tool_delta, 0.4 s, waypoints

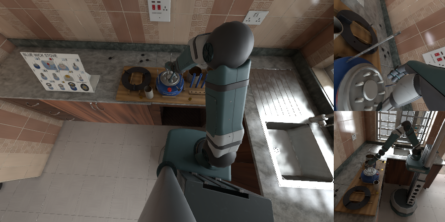R 36 645 579, 23 94 25, -62 -6 78, 84, tips 15 -4 124, 24 95 126, 6 96 125. Base. Head 12 67. Camera 831, 0 92 39, 100 0 0

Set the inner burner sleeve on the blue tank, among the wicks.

R540515451501512504481t500516501i500487501m500484500 B500500500
